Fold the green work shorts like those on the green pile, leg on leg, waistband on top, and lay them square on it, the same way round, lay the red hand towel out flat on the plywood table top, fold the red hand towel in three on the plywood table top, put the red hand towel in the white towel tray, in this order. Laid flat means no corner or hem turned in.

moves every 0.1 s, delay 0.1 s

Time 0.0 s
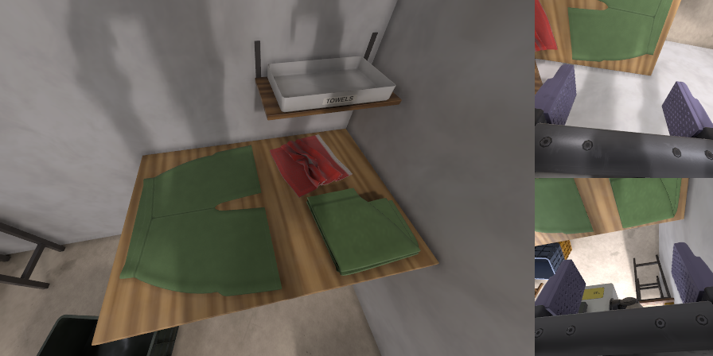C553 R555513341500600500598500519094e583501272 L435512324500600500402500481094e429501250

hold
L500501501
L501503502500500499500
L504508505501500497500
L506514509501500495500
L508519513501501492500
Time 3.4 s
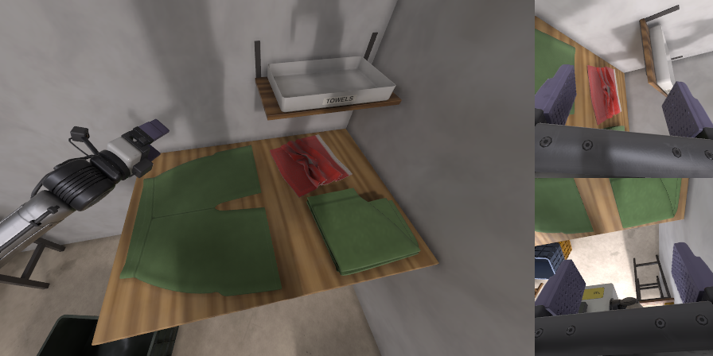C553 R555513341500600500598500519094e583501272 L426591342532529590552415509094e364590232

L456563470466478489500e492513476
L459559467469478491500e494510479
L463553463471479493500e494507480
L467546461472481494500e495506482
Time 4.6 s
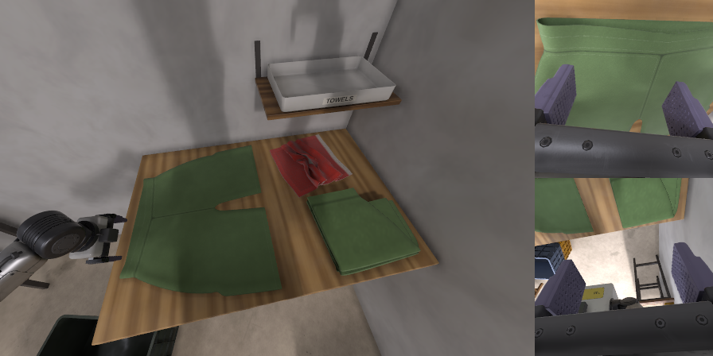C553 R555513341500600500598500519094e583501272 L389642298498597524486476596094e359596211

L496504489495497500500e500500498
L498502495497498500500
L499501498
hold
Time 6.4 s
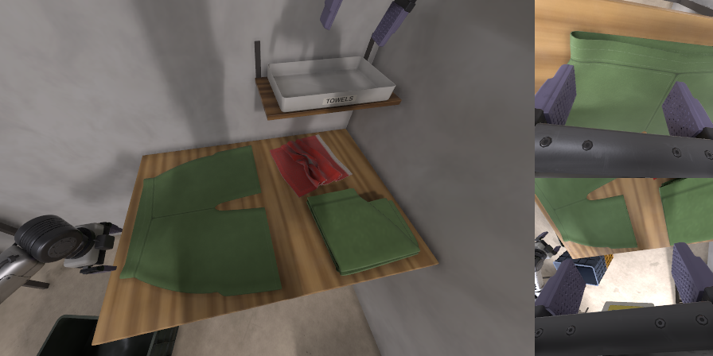C553 R531533352469595505595531503094e585512282 L388643294497599517481483597094e358596210

R456524508495512521500
R455522506493514523500e508522515
R455519503490516525500e510525516
R456515501486517527500e510526515
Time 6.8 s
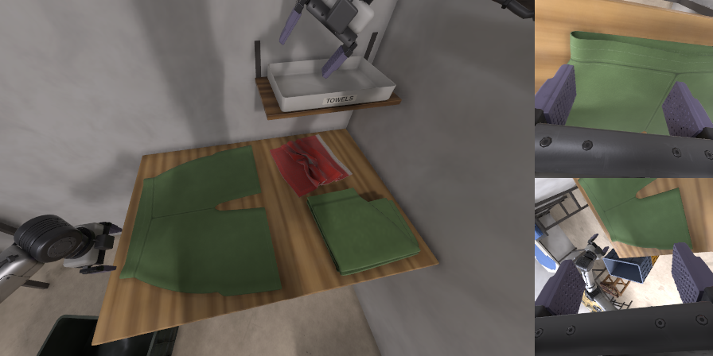C553 R512543355441580506578559481094e588521288 L388643294497598517481483597094e358596210

R458511500483517528500e509527514
R461507499481518528500e509529513
R466503499478519529500e510530512
R471500500474520530500e511531511
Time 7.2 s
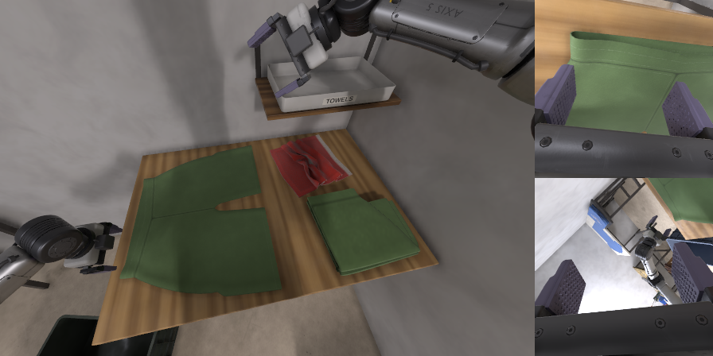C553 R494547355415552508540574447094e591533294 L388643294497599517481483597094e358597210

R478497501472520531500e512532510
R485495502470519531500e512532508
R492495503467519530500e513534506
R497497505466518530500e510533506
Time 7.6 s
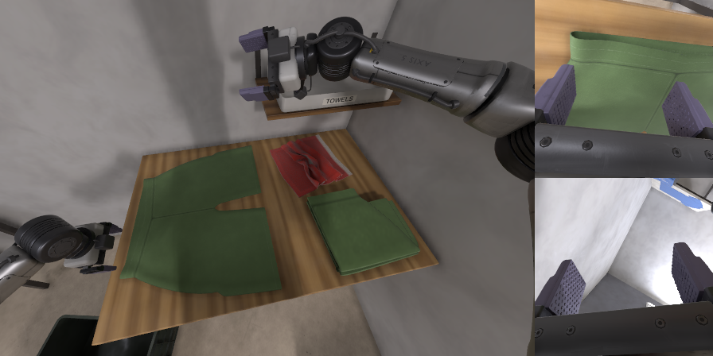C553 R485546355404516521489549414094e596547297 L388643294497599517481483597094e358597210

R499503508465517530500
R500512510463517528500
R498524510461517526500
R496537510460517524500
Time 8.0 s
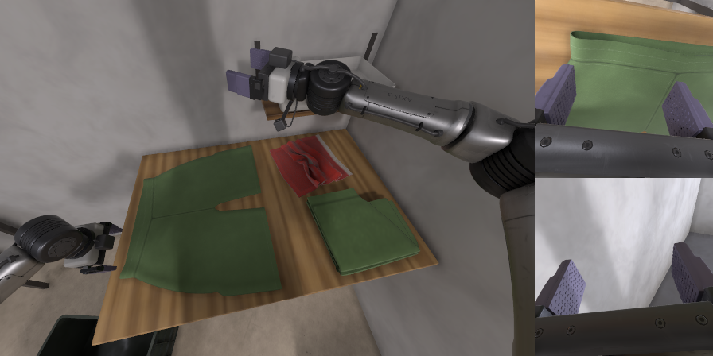C553 R485549359411493545456486411094e598560300 L388643294497598517481483597094e358597210

R494548508459517521500e489528507
R494556504459518517500e487524506
R496560499460518515500
R498564493461518512500
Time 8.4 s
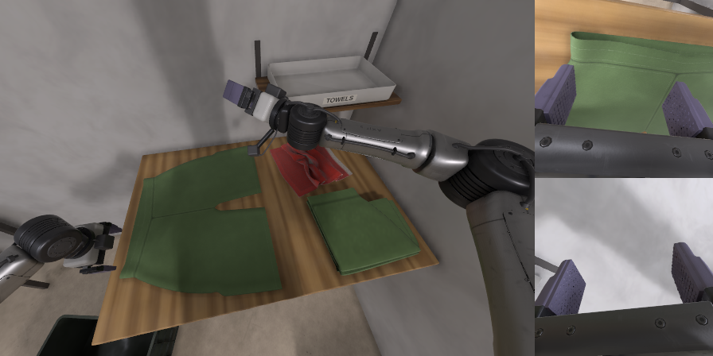C553 R483571361427505569451426453094e593573303 L388643294497599517481483597094e358596210

R501565487463519510500
R503565481464519507500
R504563476466519504500
R506559472469519502500
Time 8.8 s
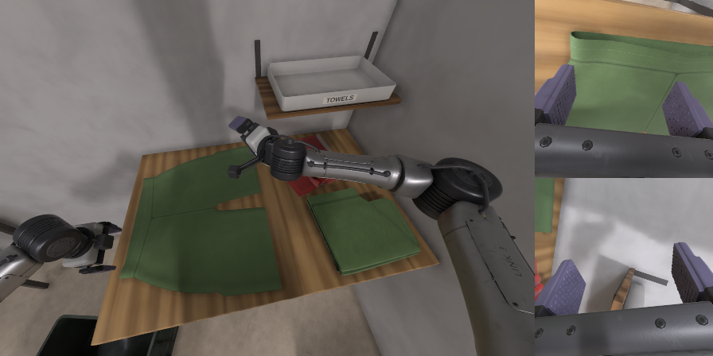C553 R483599355446537575458410514094e588585303 L388643294497599517481483597094e358596210

R507554469472518500500
R508549466474516499500
R510544465476515497500e492523496
R510538465479514496500e492521496
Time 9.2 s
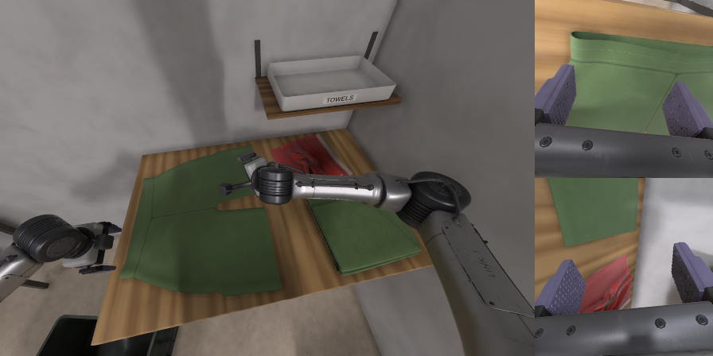C553 R487625339467570563470429563094e584595302 L388643294497599517481483597094e358596210

R510533466482512495500e492519496
R510528468484511494500e494518496
R510522471486510495500
R508517474488508495500
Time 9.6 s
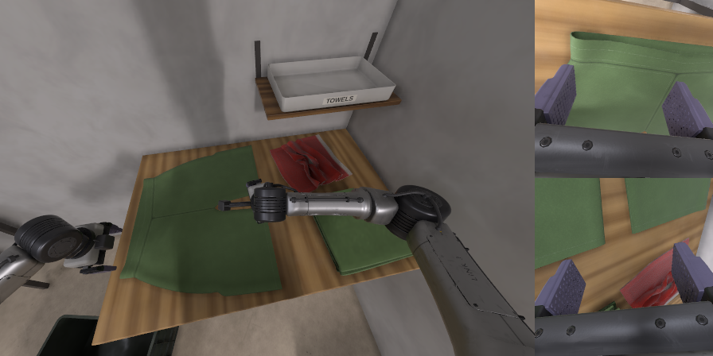C553 R491636326481585550477447582094e581603301 L388643293497599517481483597094e358597210

R507514478490506495500
R506511483493505496500
R505508487495504497500e498509497
R504505491496502498500
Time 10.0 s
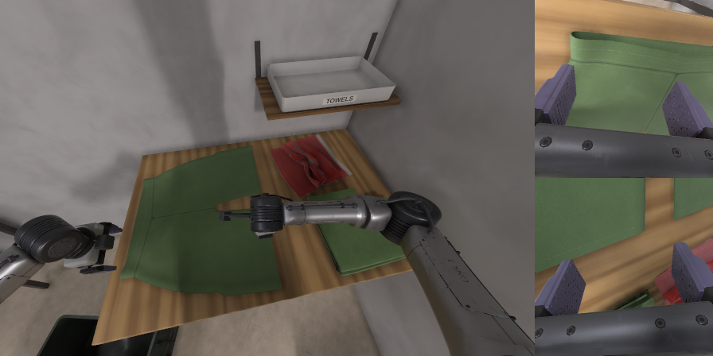C553 R494642317491591539482460590094e580607299 L388643294497599517481483597094e358597210

R502502495
R500500499499500499500
hold
hold
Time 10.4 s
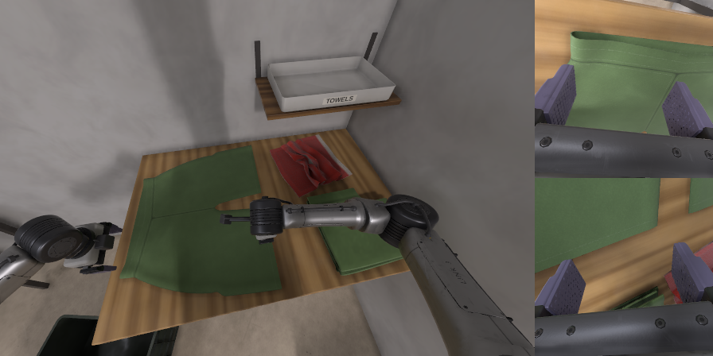C553 R495643315493593536482463591094e579607299 L388643294497598517481483597094e358597210

hold
R499505508498500500491 L500503500499500500491
R497510516495500499482 L500507500497500500482
R496511520494500499500 L500508501497500499500
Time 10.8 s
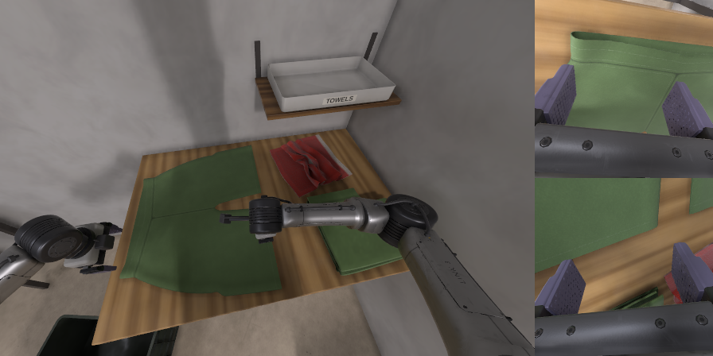C553 R495645317494594534482465592094e579608299 L388644293497599516481484597094e359597211

R496511520494500499476 L500508501497500499474
R497512519494500499500 L500508500497500500500
R497512518494500499485 L500508500497500500476
R497511518494500499500 L500508501497500499500
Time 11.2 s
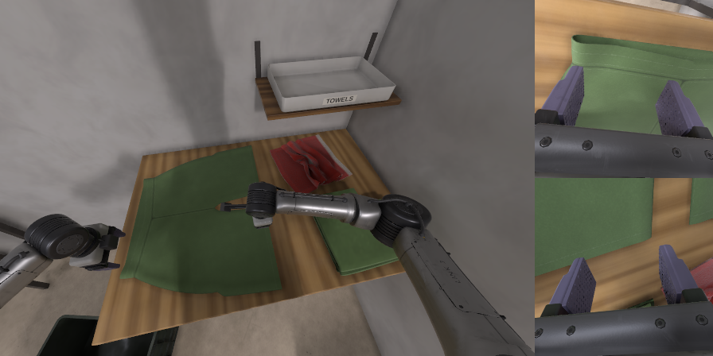C553 R493650326495597525482474595063e575608300 L388648294498599511481489598069e360599213

R497511519494501499491 L500508501497500499485
R496511519494500499500 L500508501497500500500
R497510517494500499500 L500507500497500500500
R498506511 L500504500
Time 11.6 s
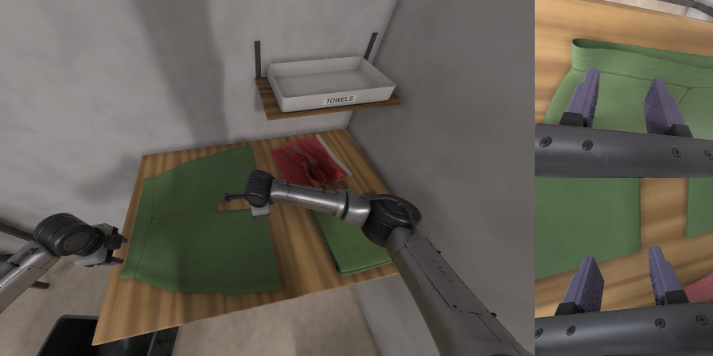C553 R491655334497599516481484597050e569608300 L388651294499600506481493598050e361601215

hold
hold
hold
hold
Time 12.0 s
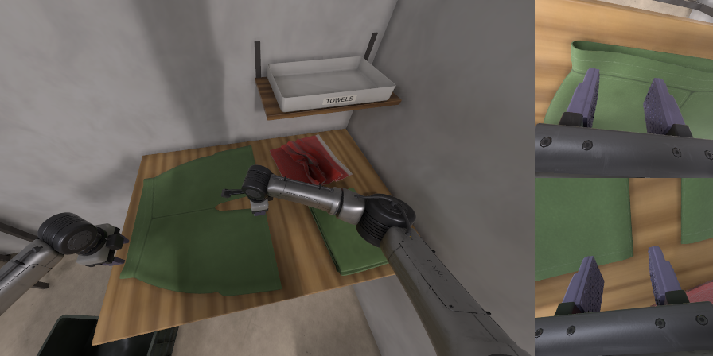C553 R491656336497599514482486597050e569608300 L388652294499600506481494598050e361601215

Re499510496
Re496521491
Re493527487
Re492526486
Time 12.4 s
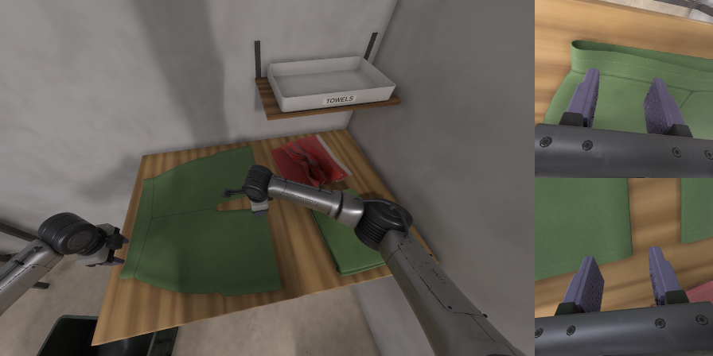C553 R491655336497599514482486597050e567616297 L388652294499600506481494598050e361601215

Re491525486
Re489524486
Re490519488 L500500500
hold
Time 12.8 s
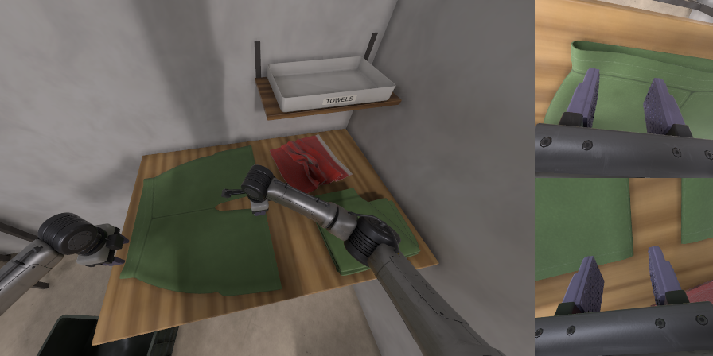C553 R491656336497599514482486597050e563626291 L388652294499600506481494598050e361601215

hold
hold
hold
B505500500
